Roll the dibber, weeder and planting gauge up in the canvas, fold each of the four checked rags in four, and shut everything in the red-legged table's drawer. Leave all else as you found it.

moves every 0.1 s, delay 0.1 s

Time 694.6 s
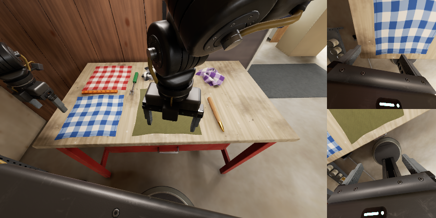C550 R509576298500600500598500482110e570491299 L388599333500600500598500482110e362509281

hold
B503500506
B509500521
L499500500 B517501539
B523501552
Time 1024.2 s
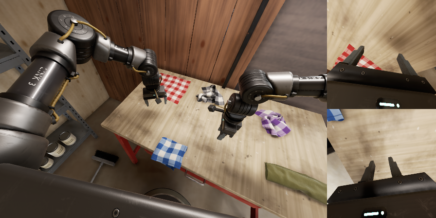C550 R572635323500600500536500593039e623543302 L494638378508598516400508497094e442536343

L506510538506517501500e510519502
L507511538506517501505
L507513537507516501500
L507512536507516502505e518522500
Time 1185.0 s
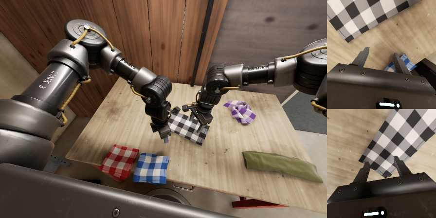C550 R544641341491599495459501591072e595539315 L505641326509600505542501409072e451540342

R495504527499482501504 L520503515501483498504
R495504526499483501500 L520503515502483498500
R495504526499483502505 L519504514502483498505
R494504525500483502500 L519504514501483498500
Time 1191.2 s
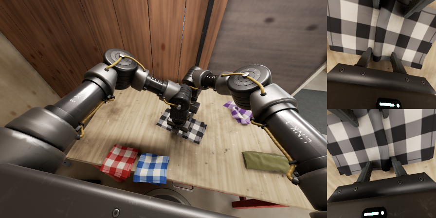C550 R537656362493599487412500548054e566559320 L525656339508599514588500453053e468557340

hold
hold
hold
R501504500500499500496 L500503501500500500495
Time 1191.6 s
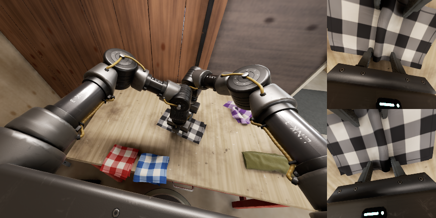C550 R537656362493599486412500548050e565559320 L525656339508599514588500453050e468557340

hold
hold
hold
R500504499499500500495 L500503500500501500496
hold
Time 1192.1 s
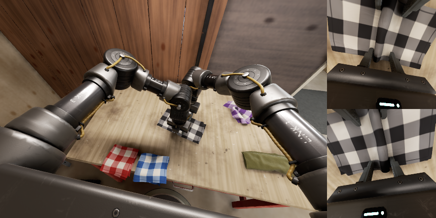C550 R537656362493599487412500547041e566559320 L525656339508599514588500453041e468557340

hold
hold
R500504500500500500496 L499503501500500500495
hold
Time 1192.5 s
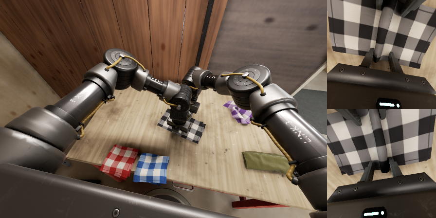C550 R537656362493599486412500547037e566559320 L525656339508599514588500452036e468557340

hold
hold
R500504499499500500495 L500503501499500500496
hold
hold
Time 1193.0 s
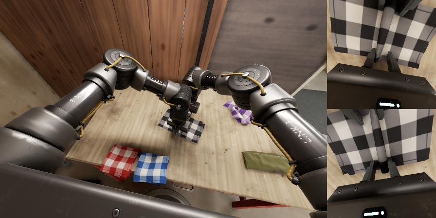C550 R537656362493599486412500548033e566559320 L525656339508599514588500452032e467557340

L500503500
hold
hold
R500504500500500500496 L500503500500500500496
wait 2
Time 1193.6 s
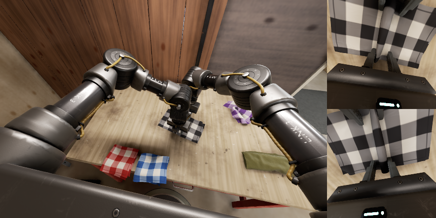C550 R537656362493599487412500548029e566559320 L525656339508599514588500452029e468557340

hold
R500504499499500500497 L500503501500500500497
R500504499499500500497
hold
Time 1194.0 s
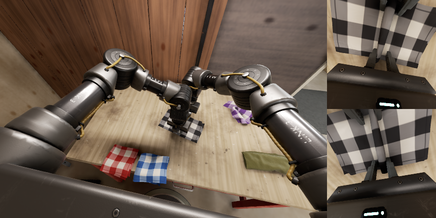C550 R537656362493599486412500548026e566559320 L525656339508599514588500452026e468557340

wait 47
R500504499500500500496 L499503500500500500496
hold
hold
hold
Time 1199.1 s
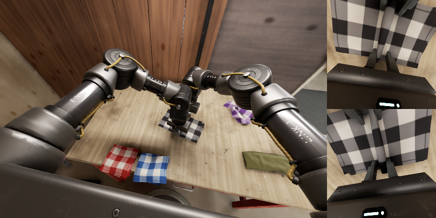C550 R537656362493599487412500548023e566559320 L525656339508599514588500452026e467557340

R500504500499500500500 L500503501
hold
hold
hold
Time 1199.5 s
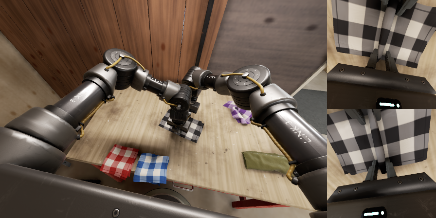C550 R537656362493599486412500548023e565559320 L525656339508599514588500452022e468557340

R500503499 L500502500
R500502499 L500501500
R500501500 L500500501
R500500500 L500499500
R500500499
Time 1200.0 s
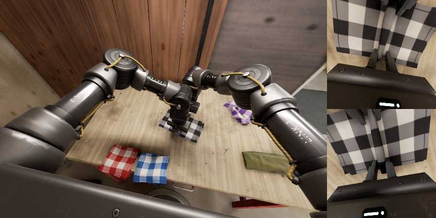C550 R537655362493599486412500548022e566558320 L525655339508599514588500452022e467557340

R500500499 L500499500
hold
hold
R500500500500500500494 L500500500500500500495
hold
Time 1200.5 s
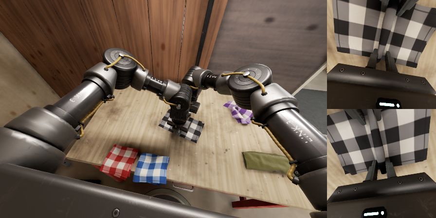C550 R537655361493599486412500548022e566558320 L525655339508599514588500452022e467556340

hold
hold
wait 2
R500500500500500500495 L500500500500500500494
hold
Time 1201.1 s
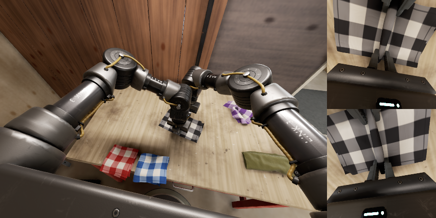C550 R537655361493599486412500548013e566558320 L525655339508599514588500452011e467556340

hold
hold
R500500500500500500493 L499500500500500500494
R500500500500500500493 L499500500500500500494
R500500500500500500495
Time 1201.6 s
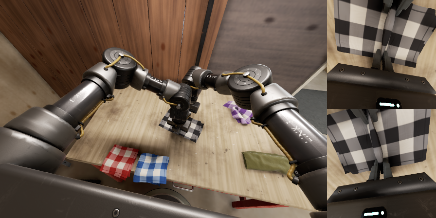C550 R537655362493599486412500548010e566558320 L525655339508599514588500452006e467556340

R500500500500500500495 L500502499
R500500500500500500495
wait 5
R500500500500500500510 L499501499500500500513
R500499500500500500509
hold
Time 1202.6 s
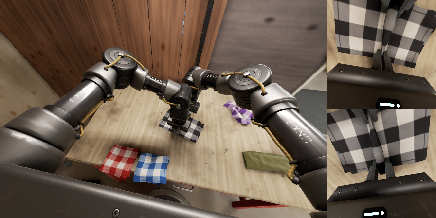C550 R537655362493599486412500548020e566558320 L525655339508599514588500452007e467556340

R500499500500500500504 L500501500500500501509
R499499500 L499499501
R498499501500500500511 L498499501500500500506
R497500501 L497500501
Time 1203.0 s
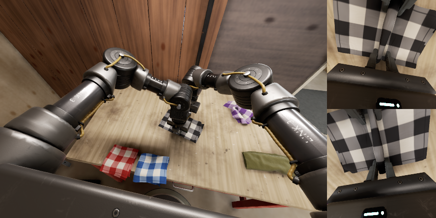C550 R536655362492599486412500548026e565558320 L524655339507599514588500452029e467556340

R497501501 L497500501
R498501501 L498501501
R499502501 L499502501
R500503500 L500503500
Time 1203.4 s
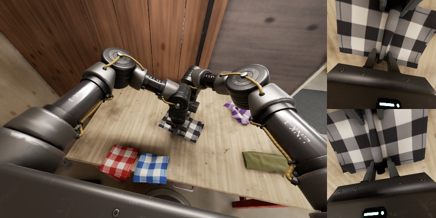C550 R536655362493599486412500548030e564559319 L523655339508599514588500452029e466556340

R500503499 L500503500
R500503499 L500503500
R500504500
L500503500
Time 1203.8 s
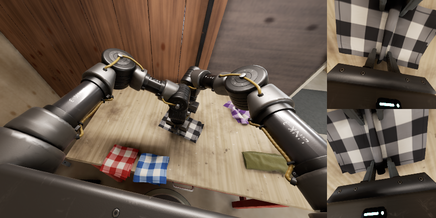C550 R536656362493599486412500548030e564559320 L523656340508599514588500452029e466557340

R500504499500500500495 L500503500500500500496
R501504499 L501503500
R502504499499500500490 L502503499499500500492
R502504499 L502503499
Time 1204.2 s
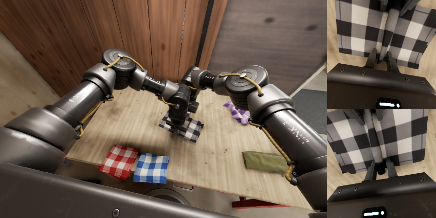C550 R536656362493599487412500548021e564559320 L524656340508599514588500452022e467557340

R503504499499500500497 L502503499500500500497
R503504498 L502503499
R503504498500500500500 L503503499
hold
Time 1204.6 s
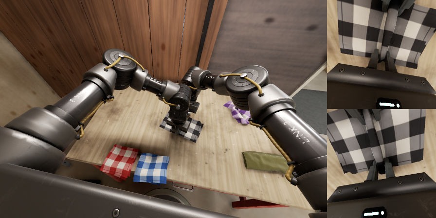C550 R536656362492599486412500548018e565559320 L524656340508599514588500452019e467557340

hold
R502503499 L501502499
R502501499 L501500499
R502500499 L501499500
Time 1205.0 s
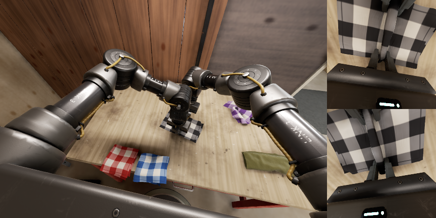C550 R537655362492599487412500548018e566559320 L525656339508599514588500452019e468557340

R502499499 L501498500
L500498500
R500499500 L500498500
hold
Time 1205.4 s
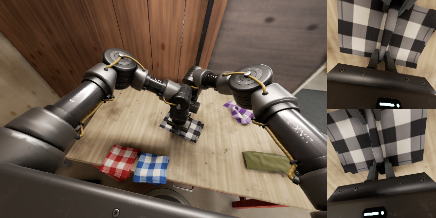C550 R537655361493599486412500548018e566558320 L524655339508599514588500452018e467557340

hold
hold
R500500499500500500497 L500500499500500500497
R501500499500500500504 L501500499500500500493
R501499499
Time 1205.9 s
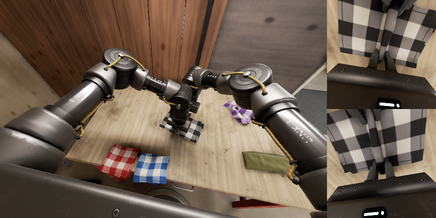C550 R537655361493599486412500548013e566558320 L525655339508599514588500452018e467557340

L501500499
R501500500
hold
L500500500
R500500500500500500490 L500500500500500500494
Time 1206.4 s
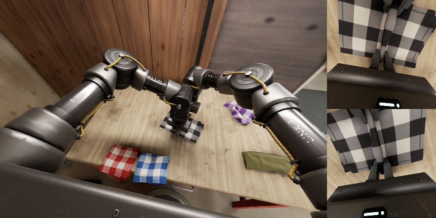C550 R537655361493599486412500548013e567558320 L525655339508599514588500452012e468557340

L501500500500500500494
R500499499
hold
L500500500
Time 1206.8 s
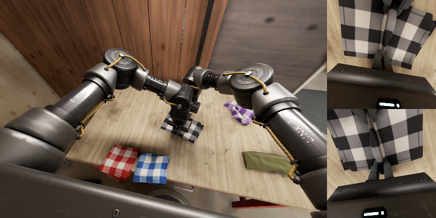C550 R537655361493599486412500548013e567558320 L525655339508599514588500452005e468557340

hold
R500500500500500500495 L500500500500500500490
R500500500500500500495
R501500500500500500495
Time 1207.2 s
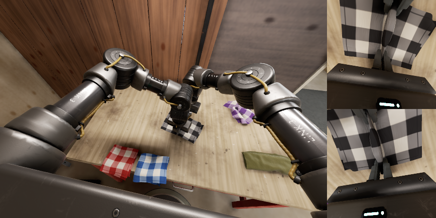C550 R537655361492599486412500548010e567558320 L525655339508599514588500452004e468556340

hold
R500500500
L500500499
hold
hold
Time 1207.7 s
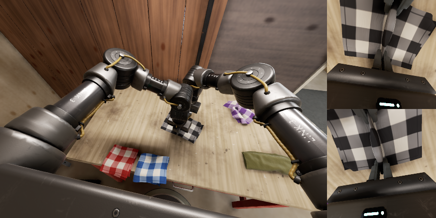C550 R537655361492599486412500548010e567558320 L525655339508599514588500452004e468556340

L500500500
hold
hold
R500500500500500500510
R500500500500500500509
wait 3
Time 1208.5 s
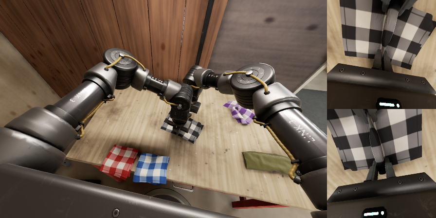C550 R537655361492599486412500548019e567558320 L525655339508599514588500452004e468556340

hold
R499500499
R499500497
R498500496499500500500
R498499495
R497500495499500500500
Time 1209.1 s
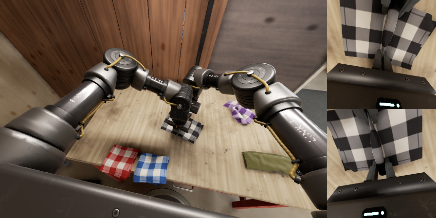C550 R537655360492599485412500548019e567558320 L525655339508599514588500452004e468556340

R498500495
R499500496499500500495
hold
hold
